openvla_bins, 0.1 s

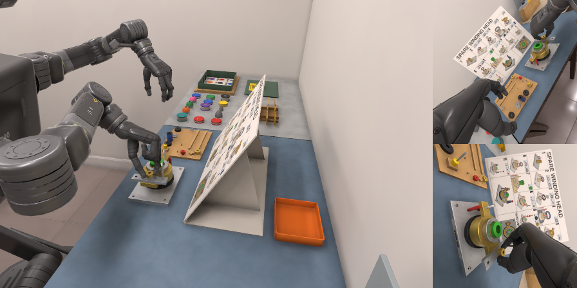R -172 71 766, 17 98 4, 93 -17 33, 7, tips 14 31 125, 16 60 126, 7 45 63, -10 43 56, -22 41 51. L -204 -170 1028, -3 87 50, -82 -31 48, 61, tips 15 -9 124, 24 -85 126, 6 -85 125, -10 -40 66, -21 -40 59. Base. Camera 533, 3 -87 -50

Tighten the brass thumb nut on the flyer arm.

128 128 128 128 128 128 21 128 128 128 128 128 128 128 128 128 128 128 128 128 128 128 128 128 128 128 128 128 162 128 128 128 128 128 128 128 128 128 128 128 128 128 128 128 128 128 128
